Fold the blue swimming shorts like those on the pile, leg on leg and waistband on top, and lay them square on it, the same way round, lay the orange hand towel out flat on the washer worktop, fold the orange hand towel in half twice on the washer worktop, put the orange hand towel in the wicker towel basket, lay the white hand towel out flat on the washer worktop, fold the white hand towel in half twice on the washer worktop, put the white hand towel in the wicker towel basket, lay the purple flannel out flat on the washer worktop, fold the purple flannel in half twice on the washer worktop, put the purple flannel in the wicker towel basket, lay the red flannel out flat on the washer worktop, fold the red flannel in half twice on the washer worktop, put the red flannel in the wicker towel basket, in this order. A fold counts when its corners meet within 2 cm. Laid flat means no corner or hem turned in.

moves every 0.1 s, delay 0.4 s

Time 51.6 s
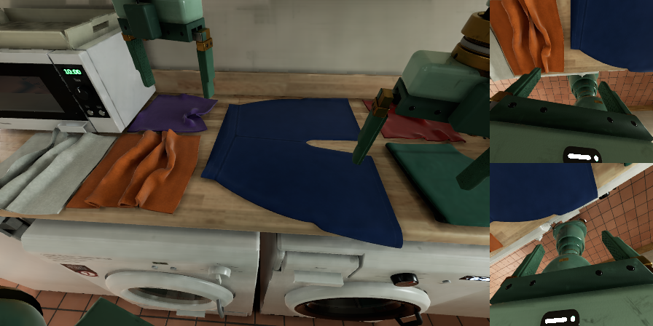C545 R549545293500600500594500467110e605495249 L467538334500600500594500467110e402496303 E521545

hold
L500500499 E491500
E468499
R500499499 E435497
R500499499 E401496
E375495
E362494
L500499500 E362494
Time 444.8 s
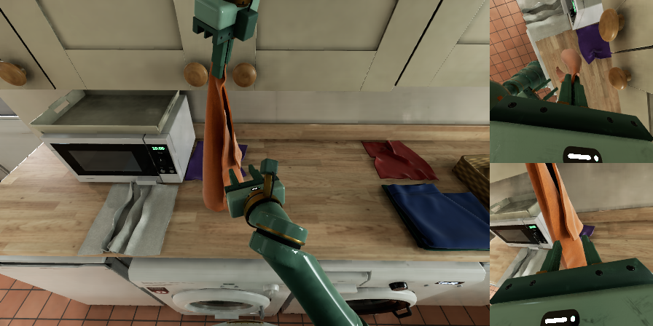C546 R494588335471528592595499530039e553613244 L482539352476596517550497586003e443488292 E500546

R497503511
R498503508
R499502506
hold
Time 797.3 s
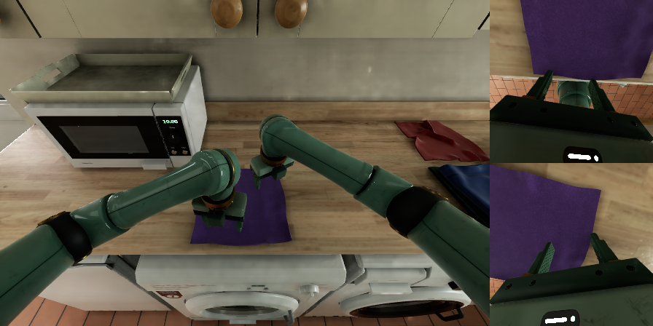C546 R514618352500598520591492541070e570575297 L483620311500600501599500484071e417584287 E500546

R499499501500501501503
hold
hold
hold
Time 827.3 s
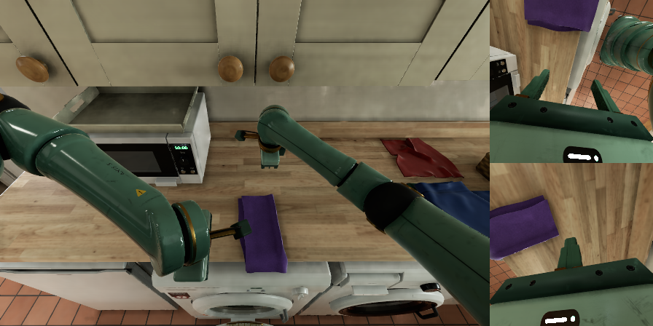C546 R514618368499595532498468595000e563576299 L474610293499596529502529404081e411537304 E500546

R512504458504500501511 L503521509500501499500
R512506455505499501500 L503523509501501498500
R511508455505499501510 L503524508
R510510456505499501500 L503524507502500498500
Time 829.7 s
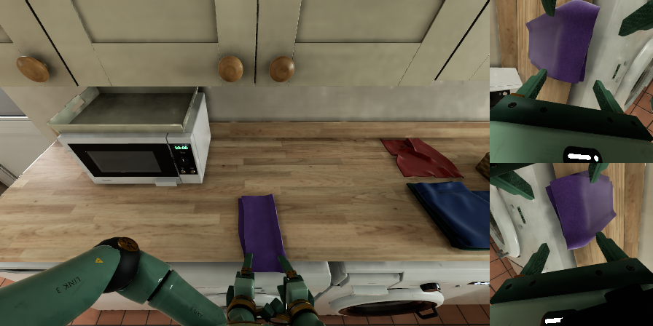C546 R524664299483557580499418558090e598602245 L500666299513558580501581441090e436596280 E500546

R500500516 L499501515
R499498514 L499499514
R500498513 L500498513
R500497510 L500498510
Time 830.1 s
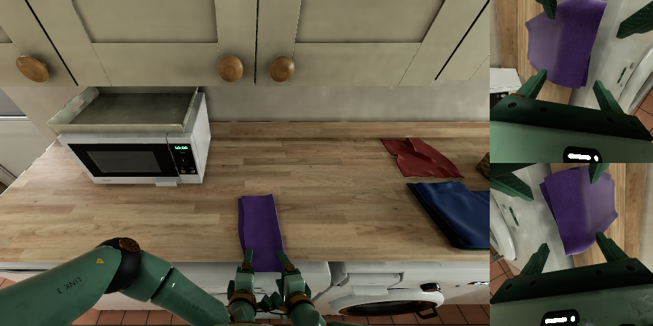C546 R524666305483557581499418557090e596602249 L500668305513557581502581442090e436596280 E500546

R500497507 L500499507
hold
L500499501
hold
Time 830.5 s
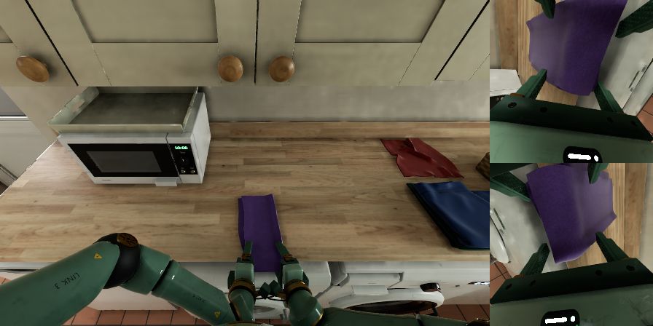C546 R524665311483557580499418558090e595602251 L500668310513558581502581442090e436594282 E500546

hold
hold
R501500503
R502500505 L499499500
R502498504 L499497500
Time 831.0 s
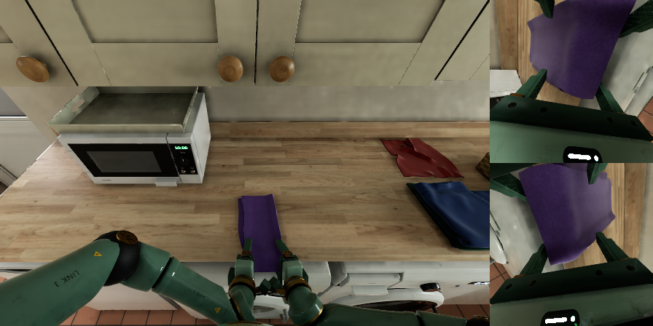C546 R524665312483557580499418558090e595602252 L500668311513558581502581442090e436594283 E500546

R501495501 L500494499
R500493498 L500493497
R500493495500500500497 L500492496500500500497
R500493494 L500492495
R500494494 L500492496
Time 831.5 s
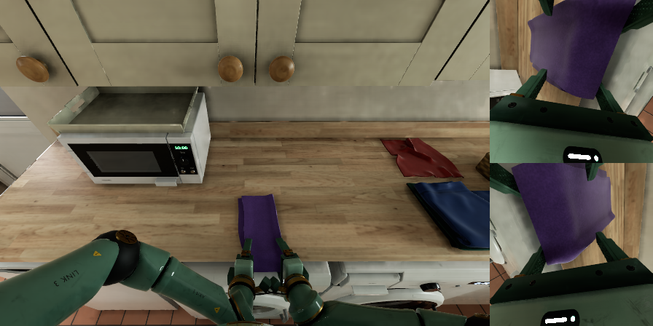C546 R524665313483557580499418558090e596601253 L500667311513558581502581442090e435594283 E500546

R500494495 L500492496
R500494495500500500496 L500492497500500500496
R500493496 L500492497
R500492497500500500496e503498502 L500491498501500500496e499497503
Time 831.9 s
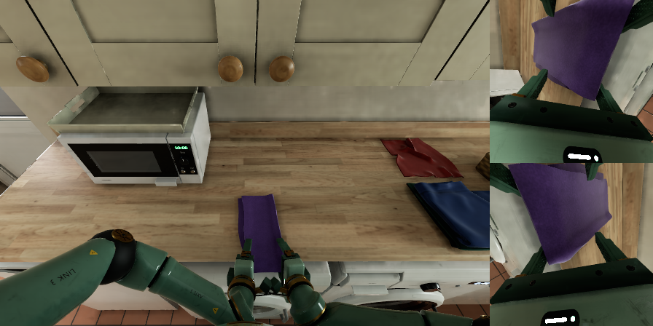C546 R524662311483557580499418558087e597601251 L500664310513558581502581442087e433594283 E500546

R500492498 L500491498
R500492499500500500495 L500491499500500500496
R500493499 L500493500
R500493500 L500494500
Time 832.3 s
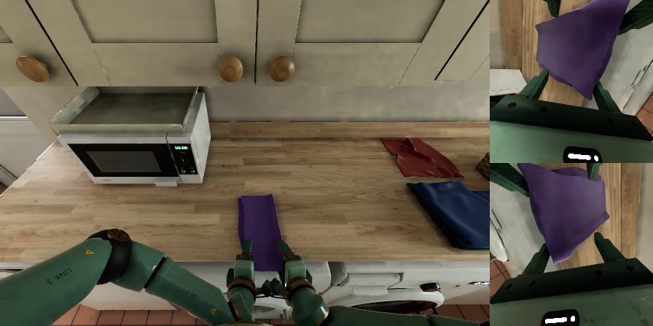C546 R525659309483557580499419558079e598600251 L500660308513558581502581442078e432593283 E500546

R500495501 L500496500
R500496501 L500497500
hold
R499499500500500500497 L500499500500500500497
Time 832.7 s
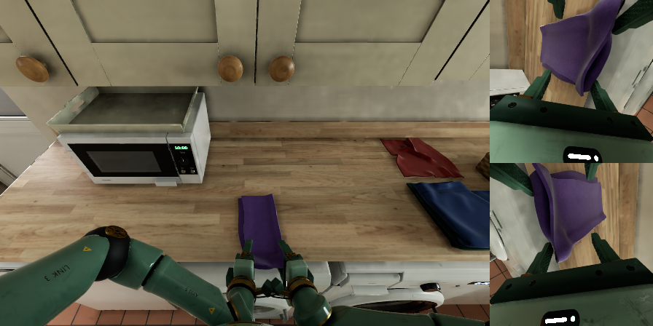C546 R525656309483557580499419558074e600599251 L500657308513558581502581442075e431592284 E500546

R499499500500500500497
hold
hold
hold
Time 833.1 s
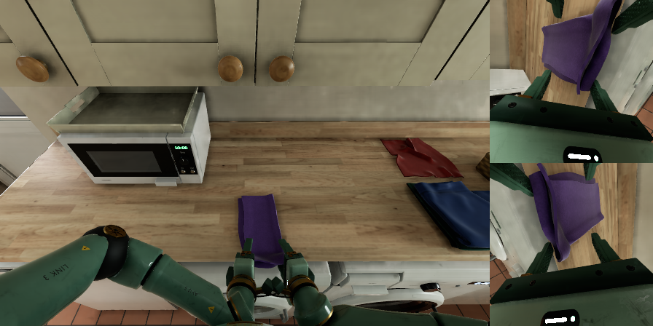C546 R525654309483557580499419558074e600599251 L500656308513558581502581442075e431592284 E500546

hold
hold
hold
R500500498 L500500499
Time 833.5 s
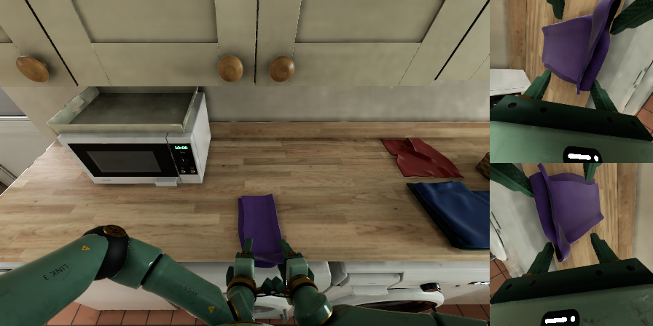C546 R524654309483557580499419558071e600599251 L500656308513558581502581442072e431592284 E500546

R500500497 L500500497
R500500495 L500500496500500500497
R500501494 L499500495500500500496
R500501494 L499500495
R500500495 L500500495
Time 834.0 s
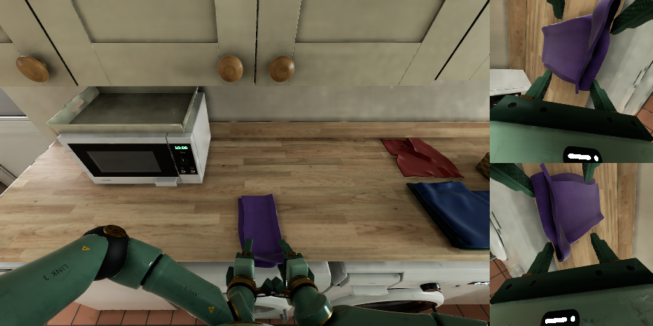C546 R524654309483557580499419558071e600599251 L500656308513558581502581442072e431592284 E500546

R500500496 L500500496
R500500496 L500499496
R500500497 L500500497
R500500498 L500500498
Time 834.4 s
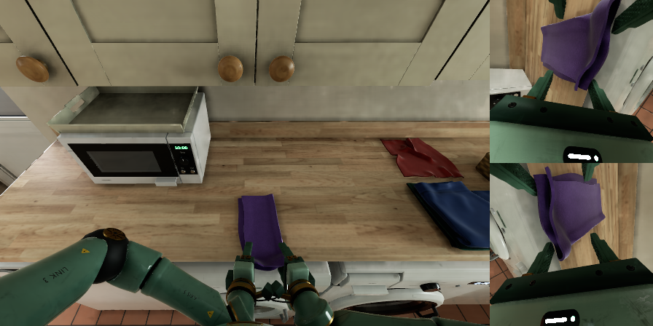C546 R524655306483557580499419558071e600599249 L500656306513558581502581442068e431593283 E500546

hold
R500500499
L500500499
hold
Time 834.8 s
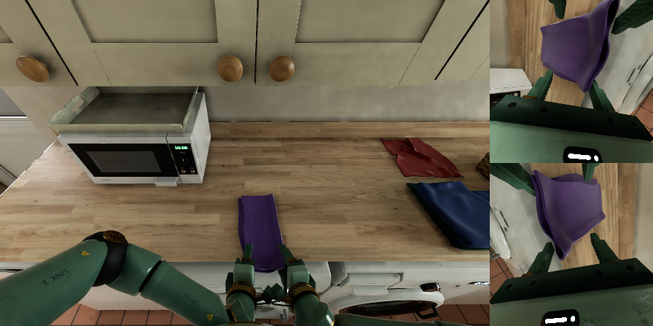C546 R525655305483557580499418558071e600600249 L500656305513558581502581442068e431594282 E500546

hold
hold
R500500500 L500501499500500500492
R500501500 L500502498500500500480
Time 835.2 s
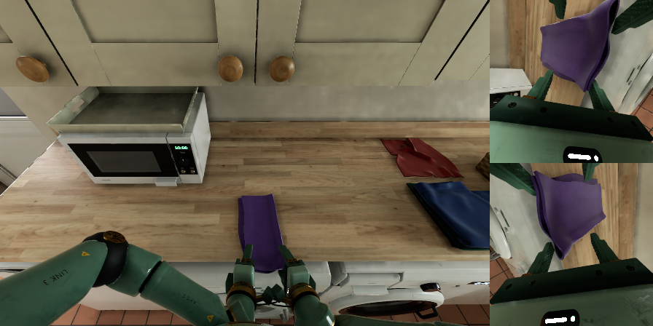C546 R525655305483557580499419558071e600600249 L500656304513558581502581442068e431594282 E500546

R500502500 L500504497
R500503500 L500505496500500500489
R500504500 L500505496
R499504501 L500504496500500500489
R499503504 L500505496
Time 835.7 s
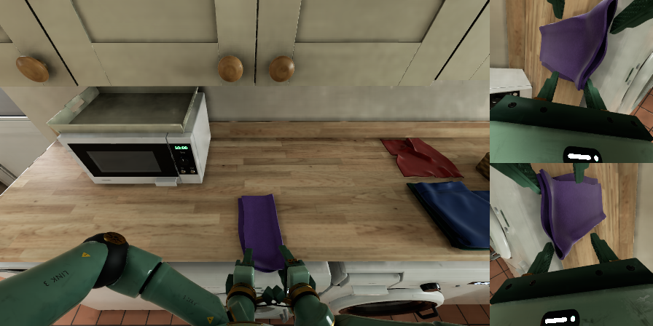C546 R525655305483557580499419558071e600600249 L500657304513558581502581442048e431595281 E500546

R499503506 L500505496500500500490
R500503506 L500505496
R500503506 L500504496500500500494
R499502505 L500503497
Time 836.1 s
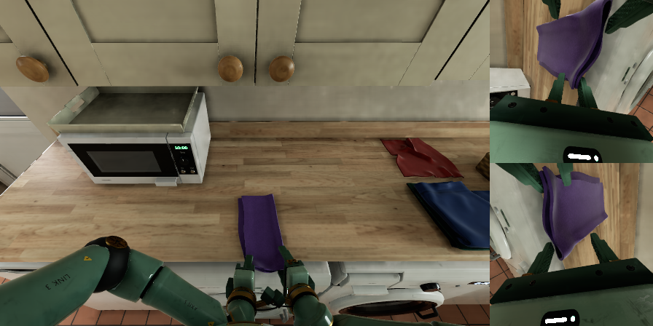C546 R524657306483557580499419558071e599600249 L500659302513558581502581442026e432596280 E500546

R499502504 L500503498500500500497
R500501503 L500502498
R500501502 L500501498e503499502
R500500501 L500501499
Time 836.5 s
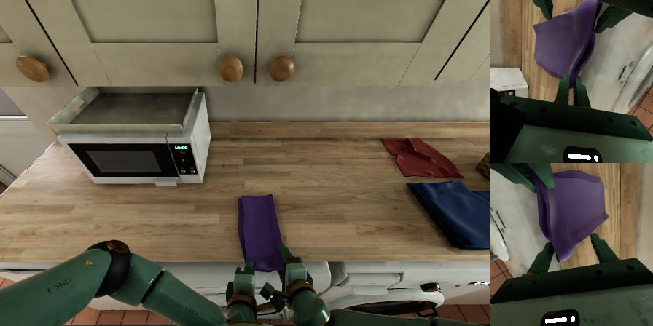C546 R524659308483557580499418558071e598600250 L500661301513558581502581442010e432597279 E500546

hold
hold
hold
hold
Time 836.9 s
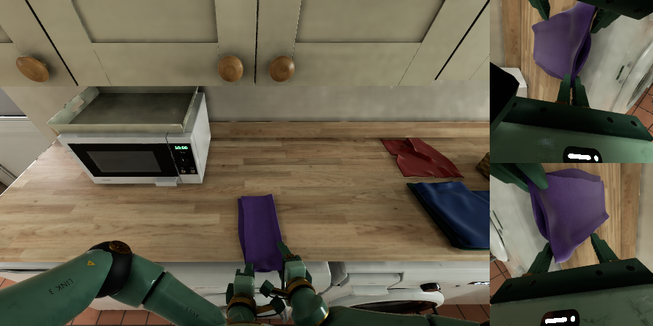C546 R524659309483557580499419558071e598600251 L500662300513558581502581442006e433597279 E500546

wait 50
R499503497500500500505
R499507495500500500511
R499511496e495502501
R499513499
R498512502
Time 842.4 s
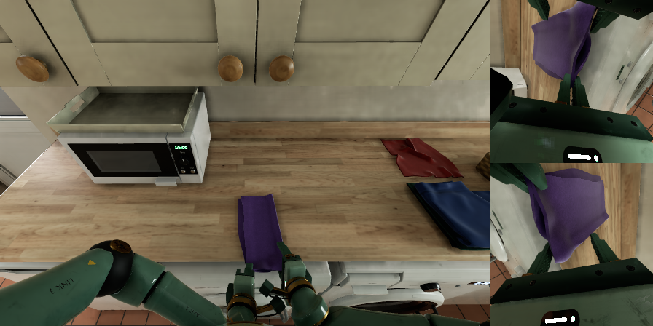C546 R524659309483557580499419558076e598601251 L500662300513558581502581442006e433597279 E500546

R498510504
R499507507
R500504509500500499503
R500501509
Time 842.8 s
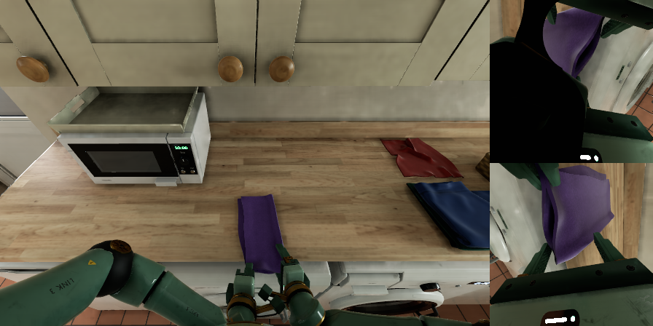C546 R524664309483557580499418558082e596602251 L500662300513558581502581442006e433597279 E500546

R500500508500500500500
R500500505
hold
hold
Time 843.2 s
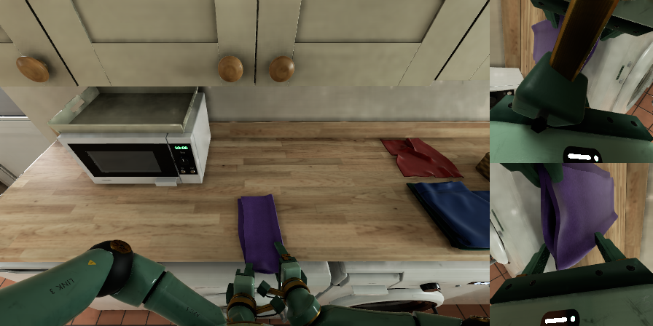C546 R523667312483557580498418558085e594602253 L500662300513558581502581442006e433597279 E500546

hold
R500497499
R500495498
R500493497
R501492497500500500497
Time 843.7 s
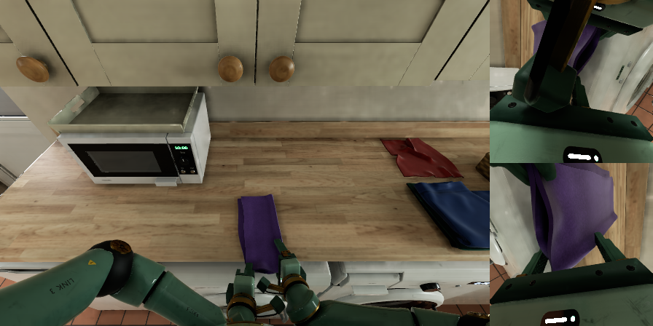C546 R523667313483557580498418558085e593602253 L500662300513558581502581442006e433597279 E500546

R501491497
R500491497
R499491497
R500491497500500500496
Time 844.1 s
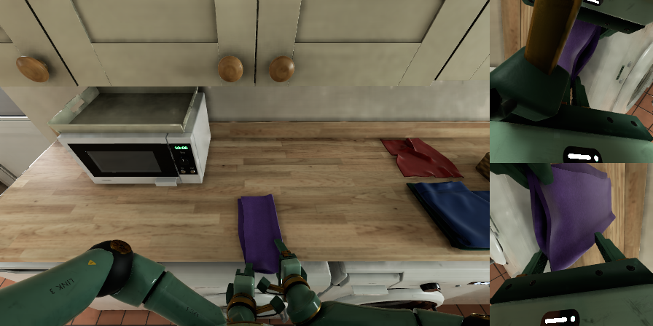C546 R523664312483557580499419558082e595602253 L500662300513558581502581442006e433597279 E500546

R500491497
R500491497500500500496
R500491497e503498502
R500491497501500500495
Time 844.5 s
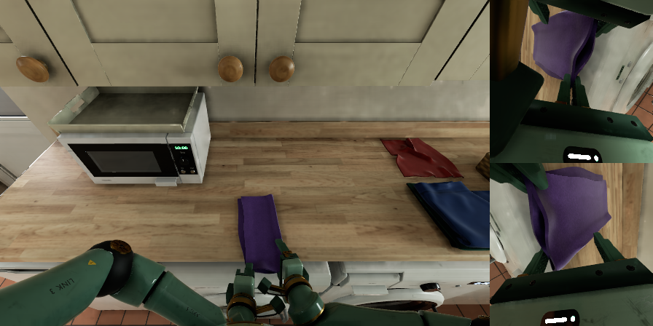C546 R523661311483557580499419558078e596601252 L500662300513558581502581442006e433597279 E500546

R500492497
R500494497500500500497
R500497497
R499499497
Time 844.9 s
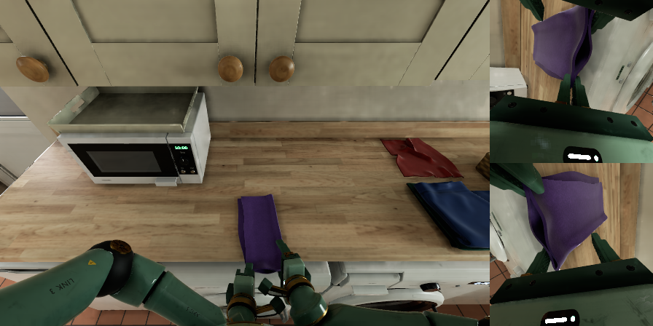C546 R523657310483557580498418558069e598600252 L500662300513558581502581442006e433597279 E500546

R499499497
hold
hold
R501500500
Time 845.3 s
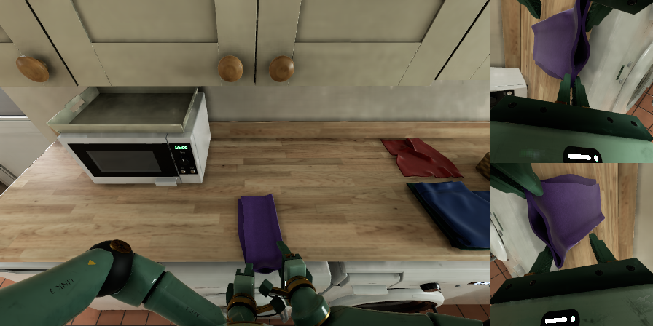C546 R523655309483557580498418558066e599600251 L500662300513558581502581442006e433597279 E500546

R501500500500500500492
R500501499
R500503497500500500487
R499505496
R499505495500500500487
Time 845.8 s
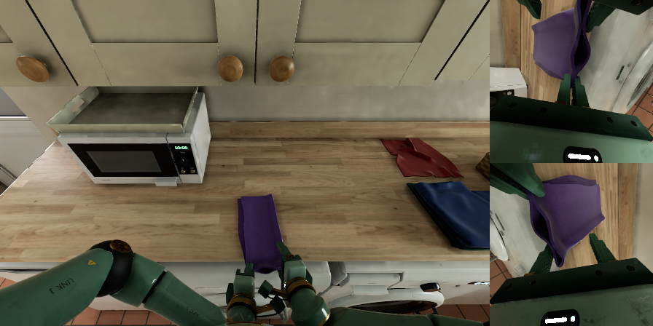C546 R523655308483557580498418558064e599600251 L500662300513558581502581442006e433597279 E500546

R500505494
R500506494500500500487
R500506495
R500506495500500500491
